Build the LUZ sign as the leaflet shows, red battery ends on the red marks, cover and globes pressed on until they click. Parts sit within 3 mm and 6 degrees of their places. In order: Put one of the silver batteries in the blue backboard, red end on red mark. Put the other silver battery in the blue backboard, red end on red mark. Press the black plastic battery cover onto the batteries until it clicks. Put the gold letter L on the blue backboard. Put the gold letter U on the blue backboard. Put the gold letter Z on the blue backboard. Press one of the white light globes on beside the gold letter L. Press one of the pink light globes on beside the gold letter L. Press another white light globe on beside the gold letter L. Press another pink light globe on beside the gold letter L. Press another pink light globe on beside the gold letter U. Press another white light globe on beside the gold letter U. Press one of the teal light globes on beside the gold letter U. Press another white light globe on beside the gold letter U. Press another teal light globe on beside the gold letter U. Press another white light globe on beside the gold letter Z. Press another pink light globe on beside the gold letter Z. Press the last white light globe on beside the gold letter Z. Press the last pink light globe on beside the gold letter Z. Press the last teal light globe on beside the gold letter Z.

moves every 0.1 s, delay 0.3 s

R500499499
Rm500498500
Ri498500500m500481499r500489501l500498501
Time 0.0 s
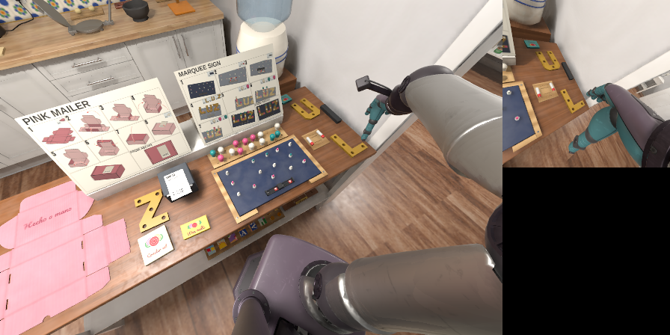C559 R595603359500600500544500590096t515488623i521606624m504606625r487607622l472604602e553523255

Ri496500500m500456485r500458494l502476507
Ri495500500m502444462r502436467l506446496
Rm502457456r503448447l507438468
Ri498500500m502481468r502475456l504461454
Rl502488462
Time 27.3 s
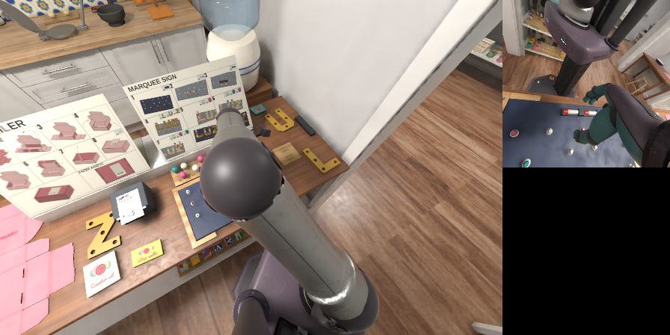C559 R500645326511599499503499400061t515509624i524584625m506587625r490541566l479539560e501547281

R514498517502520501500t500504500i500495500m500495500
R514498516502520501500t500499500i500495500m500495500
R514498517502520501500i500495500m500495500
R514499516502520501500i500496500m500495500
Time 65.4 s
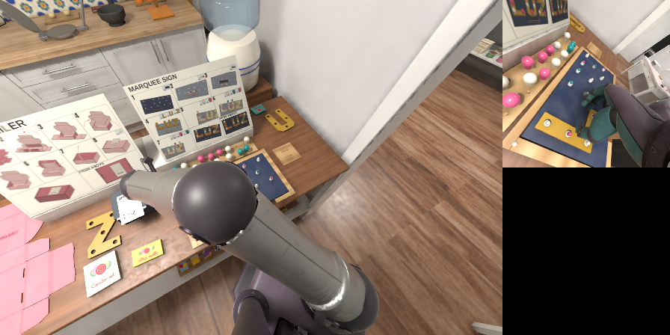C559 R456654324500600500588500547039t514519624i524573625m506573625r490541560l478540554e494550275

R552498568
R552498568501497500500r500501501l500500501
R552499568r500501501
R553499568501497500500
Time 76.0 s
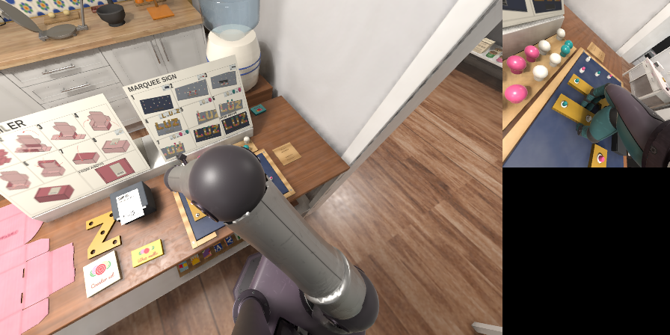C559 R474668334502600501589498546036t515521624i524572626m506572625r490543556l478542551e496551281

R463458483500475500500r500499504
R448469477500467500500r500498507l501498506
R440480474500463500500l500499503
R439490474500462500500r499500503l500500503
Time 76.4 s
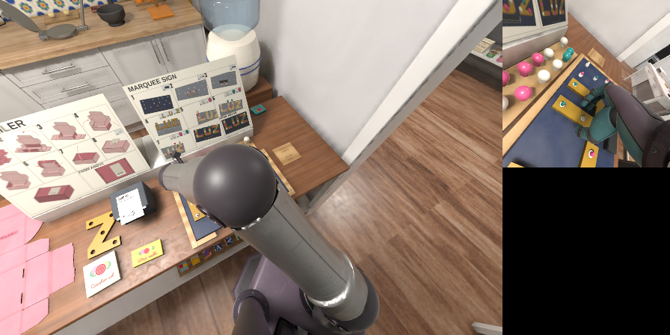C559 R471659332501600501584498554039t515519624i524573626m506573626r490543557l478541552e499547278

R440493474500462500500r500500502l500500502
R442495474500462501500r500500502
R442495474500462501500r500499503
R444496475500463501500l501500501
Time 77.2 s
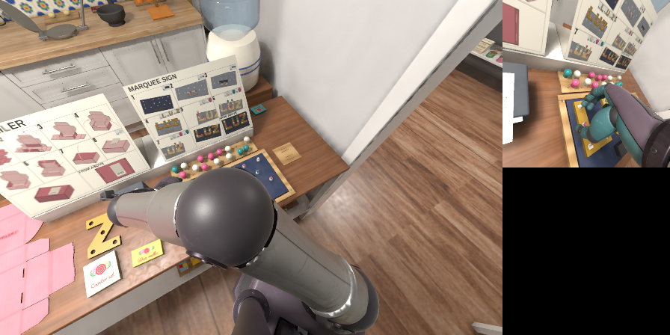C559 R433651317501600501516498599038t515519624i524573626m506573626r490540566l479540558e498544268

R446495477499463501500
R445495477499462501500
R445496477500463501500
R444496477500462501500
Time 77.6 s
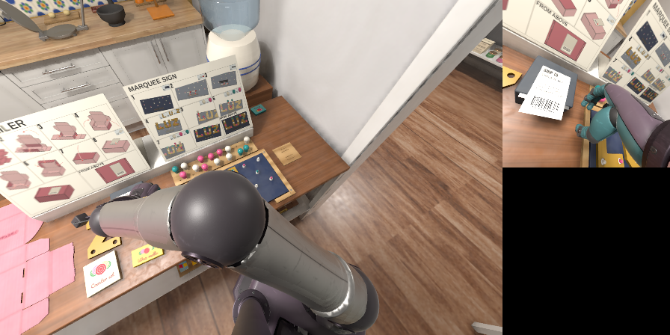C559 R415650309501600501473499596038t515519624i524573626m506573626r490540566l478539559e496546269

R443496476500462500500
R441495475499462500500e484534531
R439497474499462500500e480544532
R439506475499463501500e475556530
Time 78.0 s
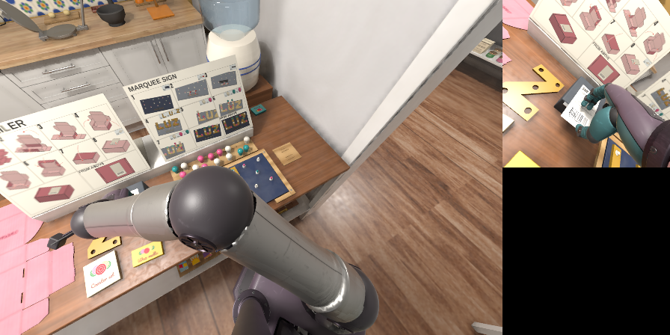C559 R396649301500600501436500577038t515519624i524573626m506573626r490540566l478539559e493550273

R443517477499464501500
R458529484499471501500
R476535492499478501500
R491528498
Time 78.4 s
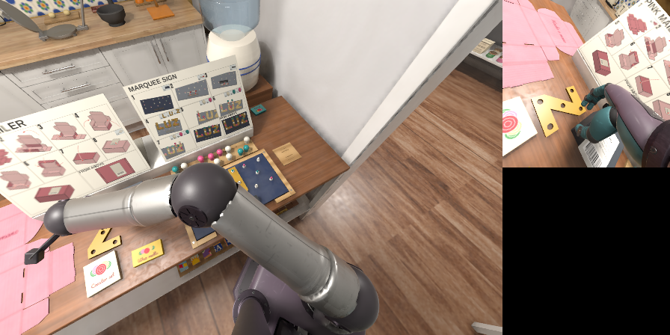C559 R376649292501600501410501543038t515519624i524573626m506573626r490540566l478539559e486563282

R498516500500494501500
R501505500
hold
hold
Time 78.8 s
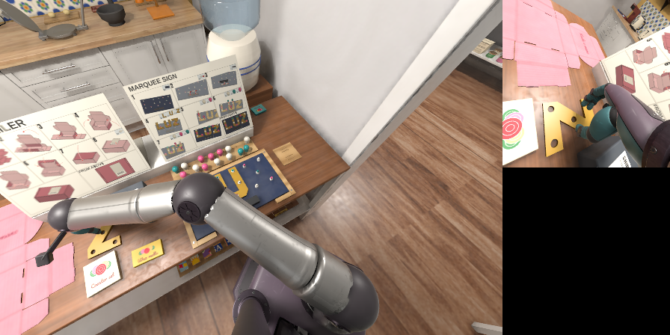C559 R367659289501600500402501520038t515520624i524573626m506573626r490540566l478539559e480580287

hold
R501514501t500497501i500505500m500504500
R501528502499500501500
R501537502t500497500
R501535502
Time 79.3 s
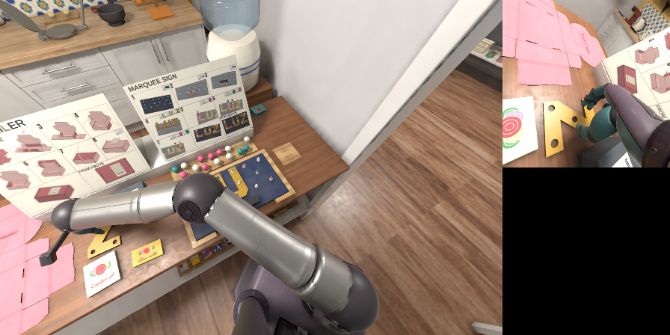C559 R367659289500600501402500519038t515520624i524573626m506573626r490540566l478539559e480581287

R502523501500500500500
hold
hold
hold
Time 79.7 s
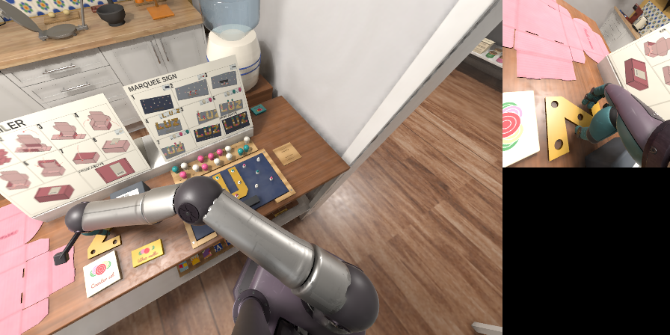C559 R367669290500600500402500519046t515516624i524578626m506577626r490540566l478539559e478586288

Rt500506500i500494500m500495500
hold
Rm500495500
Rt500504500i500494500m500495500
Rt500504500i500494500m500495500
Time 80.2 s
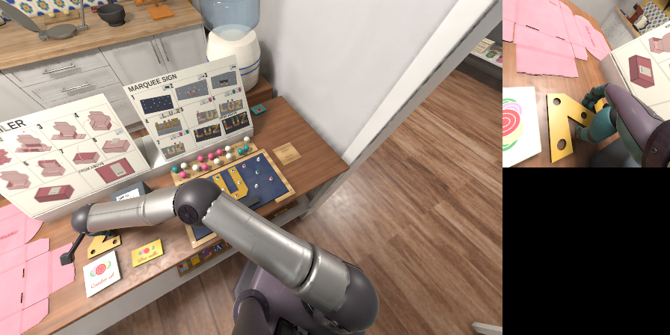C559 R367672290500600500402500519045t515517624i524577626m506577625r490540566l478539559e478587288

Rt500504500i500494500m500495500
Rt500499500i500493500m500500499
Rt501509498i499494498m500496498r500500499l501500499
Rt501519495i498490497m500491497r500500497l501500497
Rt502528492i498487496m499488496
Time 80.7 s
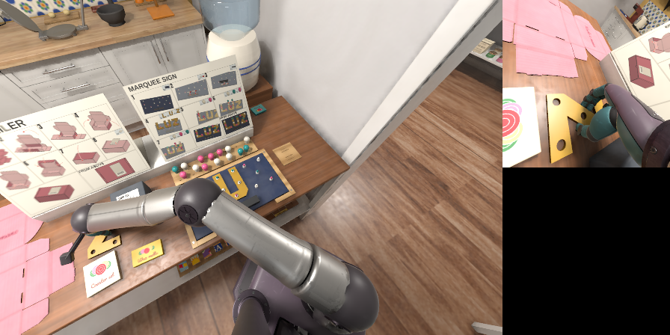C559 R367672290499600500402499519034t515521625i524570626m506570626r490540566l478539559e478587288

R502492500r500500497
R502477500i499487496m499488496r500500497l501501497
R501455500
R502433500r500500497
R511424504r500500497l500500498e519464507
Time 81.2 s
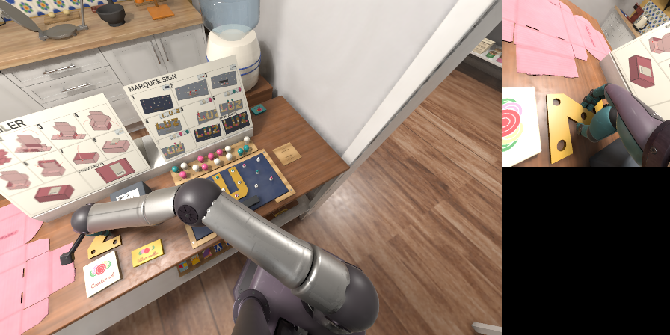C559 R367672290500600500402500519031t515523624i524569626m506569625r490540563l479539557e478587288

R526427510e531456515
R546445519500499500500t503526492r500501497l500500498e543452523
R563469527e553452527
R575491532
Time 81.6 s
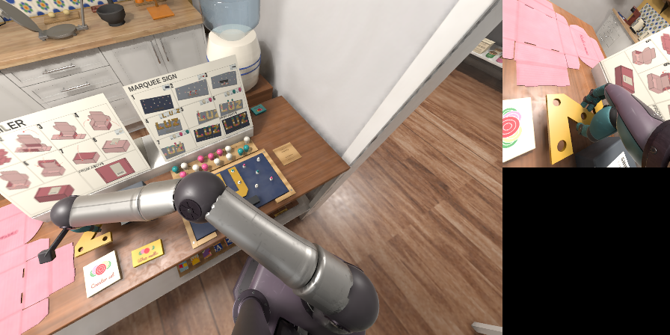C559 R368654290500600500402500519030t515523624i524568625m506568625r490540560l479540554e481578288

R580504534r500501499l500501499
R582509534
R582511534
R582511534r499501499l500501499
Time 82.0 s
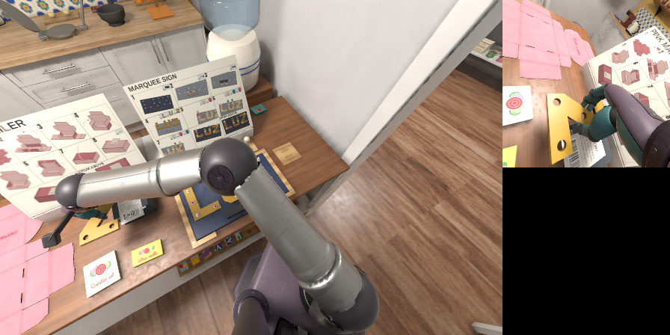C559 R384641298499600500402499518030t515523624i524568625m506569625r490541557l479540552e497562296

R581511534499499499500
R581510534
R581510534
R581510534e570501520
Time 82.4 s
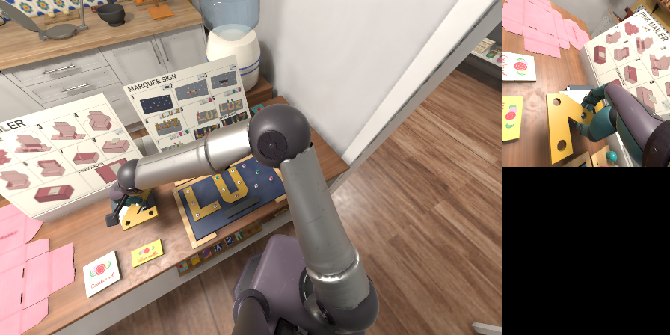C559 R411644309499600500402499518030t515523624i524568625m506569625r490542557l478541551e517551302

R581511533e572507519
R580510533500499500500
R580510533
R580510533
